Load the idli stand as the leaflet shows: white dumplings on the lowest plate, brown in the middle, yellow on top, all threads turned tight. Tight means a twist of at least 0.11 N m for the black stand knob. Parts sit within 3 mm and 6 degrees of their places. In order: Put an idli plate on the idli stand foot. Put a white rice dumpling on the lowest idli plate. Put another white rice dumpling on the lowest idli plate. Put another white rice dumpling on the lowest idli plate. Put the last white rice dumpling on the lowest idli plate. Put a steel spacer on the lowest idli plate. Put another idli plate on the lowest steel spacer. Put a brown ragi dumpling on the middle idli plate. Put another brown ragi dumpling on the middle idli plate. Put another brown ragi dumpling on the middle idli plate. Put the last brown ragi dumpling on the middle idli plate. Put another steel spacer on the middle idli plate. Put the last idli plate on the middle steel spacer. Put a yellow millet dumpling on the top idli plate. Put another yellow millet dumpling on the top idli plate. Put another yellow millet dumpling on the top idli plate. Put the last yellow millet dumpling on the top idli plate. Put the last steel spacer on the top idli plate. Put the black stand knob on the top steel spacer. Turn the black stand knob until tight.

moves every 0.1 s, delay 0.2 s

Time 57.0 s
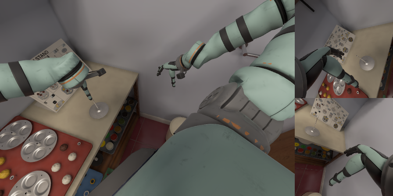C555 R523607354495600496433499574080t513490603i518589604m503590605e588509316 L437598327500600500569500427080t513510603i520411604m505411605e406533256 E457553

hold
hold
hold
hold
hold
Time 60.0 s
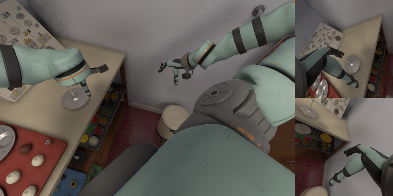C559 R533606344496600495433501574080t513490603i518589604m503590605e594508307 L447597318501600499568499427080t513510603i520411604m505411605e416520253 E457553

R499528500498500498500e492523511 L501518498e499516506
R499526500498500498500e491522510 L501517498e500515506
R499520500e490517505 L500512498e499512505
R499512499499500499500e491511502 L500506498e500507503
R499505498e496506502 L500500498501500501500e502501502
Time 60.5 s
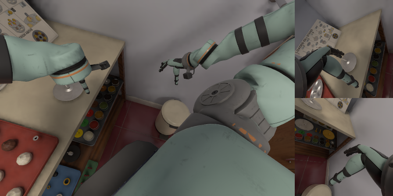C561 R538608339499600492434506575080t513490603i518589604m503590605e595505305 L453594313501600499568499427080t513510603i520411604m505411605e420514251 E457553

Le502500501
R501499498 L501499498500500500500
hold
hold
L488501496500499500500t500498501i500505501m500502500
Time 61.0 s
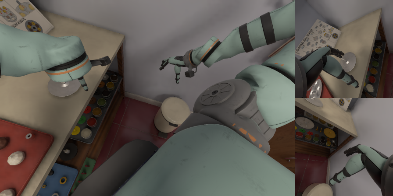C561 R540606337500600491434507575080t513490603i518589604m503590605e595502303 L454591311500600500568500426080t513510603i520411604m505411605e422510249 E457553

L475502491500497500500t500493501i500510501m500508500
L463502487500496500500t500488501i500514501m500512500
L454502484500495500500t500488501i500512500m500512500
L448503482500494500500i500511500m500512500
L444503482500493500500t500494499i500511500m500512500
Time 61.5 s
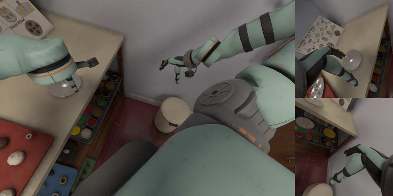C561 R540606337500600491434507575080t513490603i518589604m503590605e595503303 L442592307500600500571500430069t513503604i520423606m505420605e412510242 E457553

L442503482500493500500t500497498i500511500m500512500
L441503482500493500500t500493499i500505500m500511500
L441503482500494501500t500490500i500505500m500505500
L441503483500493501500t500489500m500504500
L441503484500493500500t500494500i500506499m500504499
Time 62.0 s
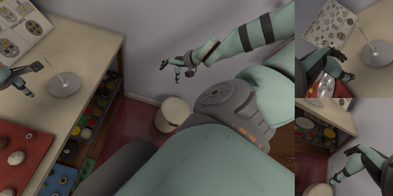C561 R540606337500600491434507575080t513490603i518589604m503590605e595503303 L410594298501600500579500439042t513492605i520437606m505437605e397512225 E457553

L441504485499493500500t500499500i500501500m500502500
L441504485500493501500t500499500
L441503485500493501500t501489498i500503499m500504499
L441502484500494501500t500497500i500499500m500499500
L441502484501494501500
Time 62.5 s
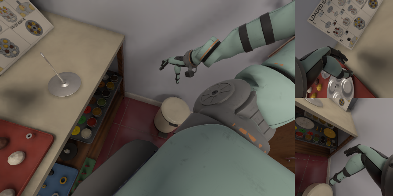C561 R540606337500600491434507575080t513490603i518589604m503590605e595503303 L377597290501600500587499450031t513484605i520441605m505440605e389517212 E457553

L442502483501493500500
L442502482500493500500
L442501482500494501500
L444501481500494501500
L445504481500494501500
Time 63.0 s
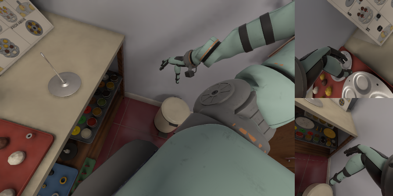C561 R540606337500600491434507575080t513490603i518589604m503590605e596503303 L345599281501600500592499461028t513481605i520440605m505440605e386524206 E457553

L449507482501495501500
L462514485501496501500
L477519491500497501500
L490512496
L499503499
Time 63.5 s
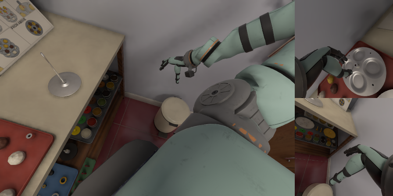C561 R540606337500600491434507575080t513490603i518589604m503590605e596503303 L319604272501600500595499470029t513481605i520440605m505440605e384536209 E457553

L502499500
hold
hold
hold
hold
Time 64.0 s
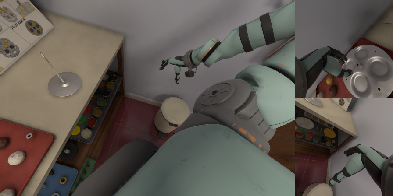C561 R540606337500600491434507575080t513490603i518589604m503590605e596503303 L317606271501600500596499470029t513481605i520440605m505440605e384537210 E457553

L502498500
hold
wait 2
L503504504500501500500
L505510509
L504516508501501501500
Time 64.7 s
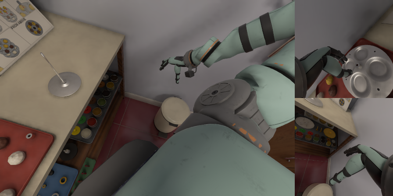C561 R540606337500600491434507575080t513490603i518589604m503590605e596503303 L317606272500600500596499470029t513481605i520440605m505440605e384537210 E457553

L502518503501501501500t500497500i500503500m500502500
L502515500500501500500t500495500i500505500m500505500
L501511499t500495500i500505500
L501505499t500495500i500506500m500505500
Lt500496500i500506500m500505500
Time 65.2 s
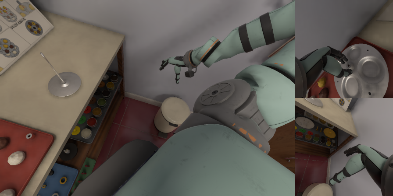C561 R540606337500600491434507575080t513490603i518589604m503590605e596503303 L319615275500600500595500468024t513479605i520442605m505441605e385543213 E457553

Lt500495500i500506500m500505500
Lt499500500i500506500m500505500
Li500501500m500505500
Lm500505500
Lm500505500
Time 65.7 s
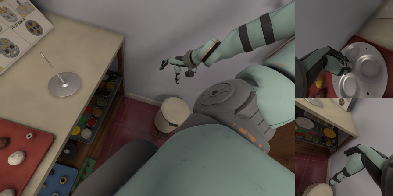C561 R540606337500600491434507575080t513490603i518589604m503590605e596503303 L318616275500600500595500468013t513475605i520450606m505450605e385544214 E457553

Li500500499m500505500
Lt501497499i500503499m500500499
Lt501492498i499505498m500501498
Li499505499
Lt500494499i499504499
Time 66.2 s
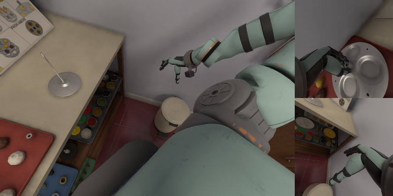C561 R540606337500600491434507575080t513490603i518589604m503590605e596503303 L319617275500600500595500468010t512475605i520450605m505455605e385544214 E457553

Lt501494499m500501500
L501497498i499505499
hold
hold
hold
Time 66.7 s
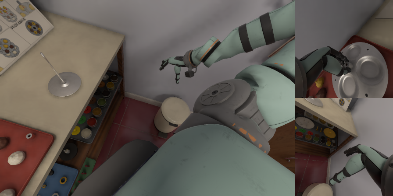C561 R540606337500600491434507575080t513490603i518589604m503590605e596503303 L319616275500600500595500468009t512474605i520450606m505455604e385544214 E457553

L501488499
L503477499
L512468502
L523464504500499500500t501494498i499506498
L539467508t501493498
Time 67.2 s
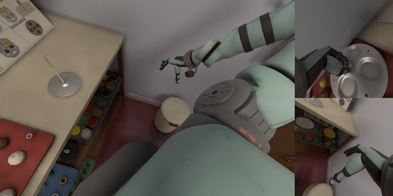C561 R540606337500600491434507575080t513490603i518589604m503590605e596503303 L321608275500600500595500468009t512474605i520450606m505455604e385538211 E457553

L552472511500499499500t502492498m500501500
L557476511501498499500i499507498
L559477509
L560477507500498499500e511470502
L560477505e512472505
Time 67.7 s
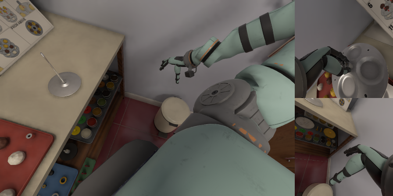C561 R540606337500600491434507575080t513490603i518589604m503590605e596503303 L347594281499600502596501471008t512473604i521450606m505455605e387520206 E457553

L560476504500498499500
L560475503
L560476502500499499500
L560478502500499499500
L560479503500499499500
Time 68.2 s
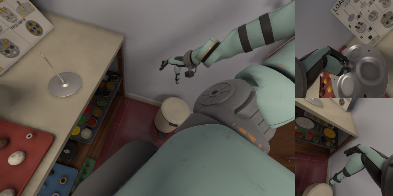C561 R540607337500600491434507575080t513490603i518589604m503590605e595503303 L379582284499600503596501474008t512473604i521450606m505455605e394505209 E457553

L561480505500499499500
L561481506500499499500i498508497
L558483505
L550484504500499499500
L540486503
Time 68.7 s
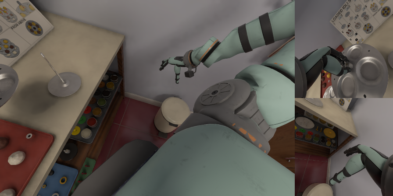C561 R540607337500600491434507575080t513490603i518589604m503590605e595503303 L412572287500600503597501475008t512473604i521450606m505456605e405495219 E457553

L523491501
hold
hold
L500499499
E502500
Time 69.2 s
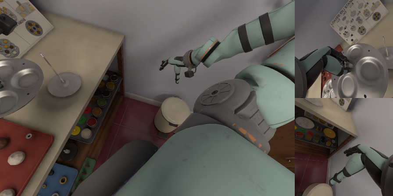C561 R540607337500600491434507575080t513490603i518589604m503590605e595503303 L422568288500600503597501476008t512473605i521450606m505456605e410492223 E457553

E516497
E543492
E576486
E607480
E630476
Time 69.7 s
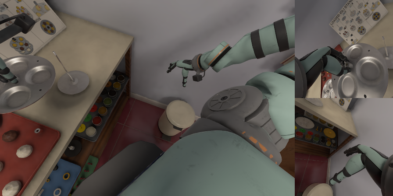C561 R556607330498600491446507584080t513490603i518589604m503590605e605503287 L432569299501600503592500461008t512473605i521450606m505456605e410492236 E466552

E642474
E642474
E628477
E604481
E570487
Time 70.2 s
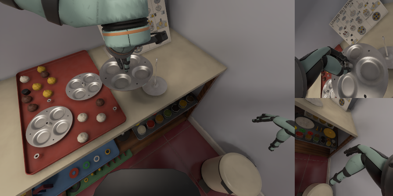C556 R608608266493600494515507599080t513490603i518589604m503590605e617505201 L495570324503600502544500410008t512473605i521450606m505456605e436494292 E508544

hold
hold
Lt503492498
hold
hold
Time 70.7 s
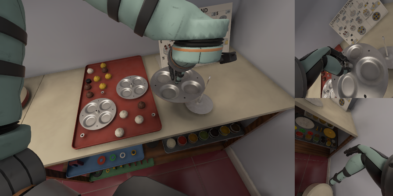C553 R613609239492600496538507592080t513490603i518589604m503590605e608506174 L517571322503600501521500402008t512473605i521450606m505456605e453495304 E522541

hold
hold
L508499503
L519500507
L530500510501500500500
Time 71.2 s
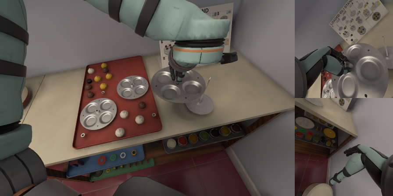C553 R614609239492600496538507592080t513490603i518589604m503590605e608506174 L519571323503600501521500402008t513474605i521450606m505456605e455496305 E522541

L538500513502500499500
L538500513502500499500
L534499512502501499500
L529498510502501499500
L523499507
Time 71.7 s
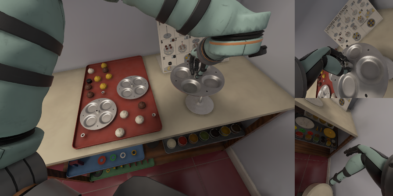C553 R613610239492600496538507592080t513490603i518589604m503590605e607506174 L538572330503600503521502402008t513474605i521450606m505456605e471501304 E522541

L518499506
L515499505502500499500
L512500504
L509501503
L505502502
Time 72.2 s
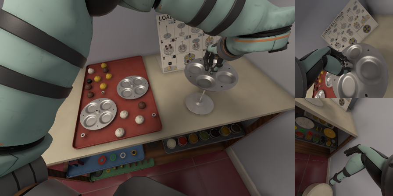C553 R613609239492600496538507592080t513490603i518589604m503590605e607506174 L549573333503600505521504402008t513474605i521450606m505456605e481506302 E522541

L501504501
L499505500
L499505499
L499505499
L499505499
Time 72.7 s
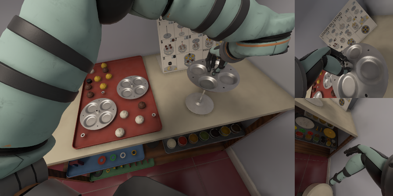C553 R613609239492600496538507592080t513490603i518589604m503590605e607506174 L551576334504600505521504402008t513474605i521450606m505456605e483508302 E522541

L498503499
L498500499
hold
hold
hold
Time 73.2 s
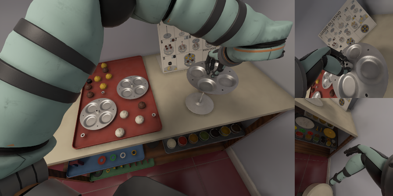C553 R613609239492600496538507592080t513490603i518589604m503590605e607506174 L551578334504600505521504402008t513474605i521450606m505456605e483509302 E522541

hold
L498498499
hold
L498498500
hold
hold
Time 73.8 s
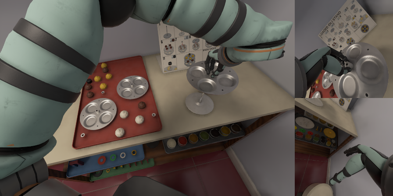C553 R613609239492600496538507592080t513490603i518589604m503590605e607506174 L551578334504600505521504402008t513474605i521450606m505456605e483509302 E522541

L498508499
L498517499500500499500
L498518499501500495500
L497517499502499490500m500501499
L496513499503499488500
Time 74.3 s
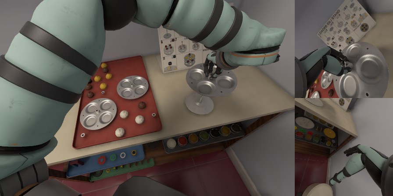C553 R613609239492600496538507592080t513490603i518589604m503590605e607506174 L551582334504600505521504402008t513473605i521450606m505456605e484511304 E522541

L496511499503499487500
L496510498503499487500
L496512499503499488500
L497516498502499490500
L497521498502500492500
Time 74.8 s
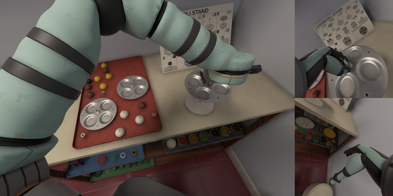C553 R613609239492600496538507592080t513490603i518589604m503590605e607506174 L550591334528595511524504403007t514473605i521450606m505457604e477516310 E522541

L497526499501500495500
L498530500
L498530500
L498529499
L499523499501501500500
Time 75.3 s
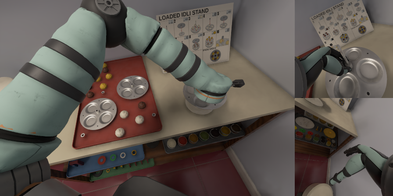C553 R613609239492600496538507592080t513490603i518589604m503590605e607506174 L550606334537592513525504403007t514473605i521450606m505457604e479527313 E522541

L499515499
L498507499t500493498
Lt499495499i498507498m500499501
Li498506498
Li498507497
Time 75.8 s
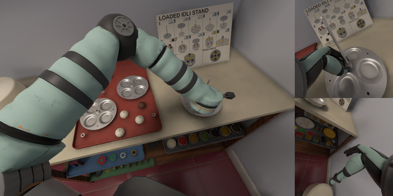C553 R613609239492600496538507592080t513490603i518589604m503590605e607506174 L550616334537592513524504403007t514473605i521449606m505457604e481532313 E522541

Lt500493498i498508497m500501499
L498498500500503500500i498509497
L498498500500506500500
L498498500500507500500
L498498500500507500500i498508497
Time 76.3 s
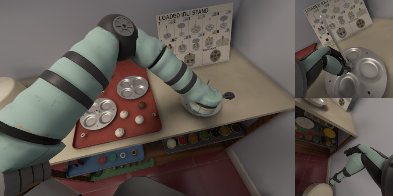C553 R613610239492600496538507592080t513490603i518589604m503590605e607506174 L550616334537592513522504403007t513473605i521449606m505456604e480532314 E522541

hold
Lt500495499i498506498
Lt500498499i500502499
Lt500501500i500499500m500499500
Lt500501500m500498500
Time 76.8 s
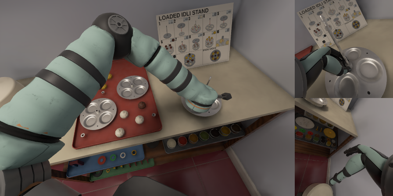C553 R613609239492600496538507592080t513490603i518589604m503590605e607506174 L550616334538592509514504401007t513473605i520449606m505457603e478532315 E522541

Lt500502500i500499500m500497500
Lt500503500i500498500m500497500
Lt500506500i500494500m500492501
Lt500506500i499494499m500489501
Lt500503500m500490502
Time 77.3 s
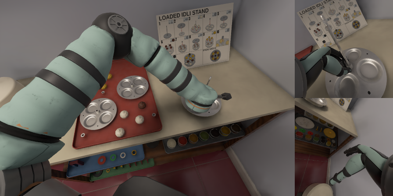C553 R613609239492600496538507592080t513490603i518589604m503590605e607506174 L550615334538592509514504401013t513476605i521446606m505454603e478532315 E522541

Lt500501500i499499500
Lm500497501
hold
Lm500499500
hold
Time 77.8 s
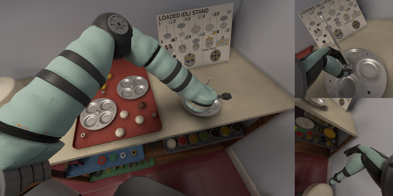C553 R613609239492600496538507592080t513490603i518589604m503590605e607506174 L550615334538592509514504401026t512480605i520442606m505442605e478532315 E522541

hold
L499498500
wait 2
L494487498
L488475498t500502500i500498500m500498500
L476470503500499501500t500508500i500492500m500492500
L465471511499498502500t500510500i500490500m500490500
L455479520499497503500
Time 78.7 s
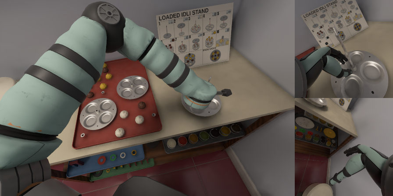C553 R613609239492600496538507592080t513490603i518589604m503590605e607506174 L546609334538592509514504401028t512481605i520441606m505441605e475527315 E522541

L448488528499495504500
L445495532498495505500m500498500
L445498533498495505500
L446499533499496504500
L446499533499496504500
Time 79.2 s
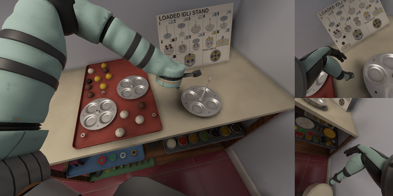C553 R614609239492600496538507592080t513490603i518589604m503590605e608506174 L517601350530595510522503402046t512490605i520432606m505431605e449517318 E522541

L446500533499496505500
L446500533498496505500
L446500532498497504500
L446501532499497504500
L446500531499497504500
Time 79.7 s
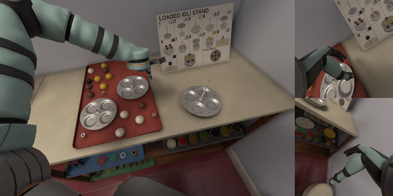C553 R614609239492600496538507592080t513490603i518589604m503590605e608506174 L488602368522597508528502404046t512490605i520431606m505431605e428518316 E522541

L445500530499497504500e474511495
L445501529499497504500e476512495
L444501528499497505500e479512495
L443500527499497505500e480514495
L443501525498498504500e485514497
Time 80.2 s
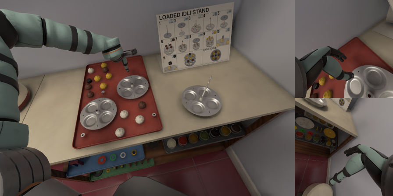C553 R614609239492600496538507592080t513490603i518589604m503590605e608506174 L457603385514599506533501406046t512490605i520431606m505431605e414523313 E522541

L443501523498497504500e491511499
L442501521499497504500e494508499
L441502519499497504500e495510501
L441503517499497504500
L442506515499496504500
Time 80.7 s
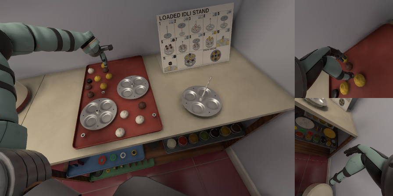C553 R614609239492600496538507592080t513490603i518589604m503590605e608506174 L425605398507600502537500407046t512490605i520431606m505431605e407529311 E522541

L446509514499496504500
L459516510499498504500
L474520505499499503500
L488513501500499501500
L497503499
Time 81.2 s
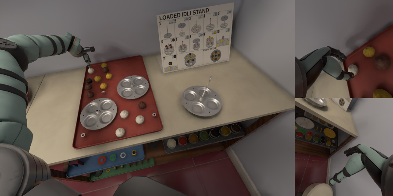C553 R614609239492600496538507592080t513490603i518589604m503590605e608506173 L399613404501600499542499409046t512490605i520431606m505431605e408541314 E522541

L500498499
hold
hold
hold
hold
L502498498
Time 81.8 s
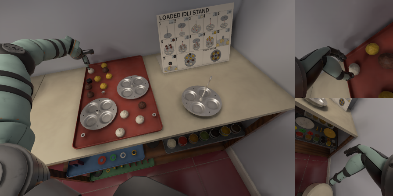C553 R614609239492600496538507592080t513490603i518589604m503590605e608506174 L398614404501600500542500409046t512490605i520431606m505431605e408542314 E522541

L502498498
L501498499
hold
hold
L500509497
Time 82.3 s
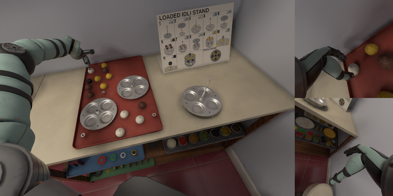C553 R614609239492600496538507592080t513490603i518589604m503590605e608506174 L399614404501600500542500409046t512490605i520431606m505431605e408542314 E522541

L500518496t500497500i500503500m500503500
L500518497t500491500i500508500m500509500
L500514498t500488500i500512500m500512500
L500507499t500488500i500513500m500512500
Lt500499499i500502499m500501499
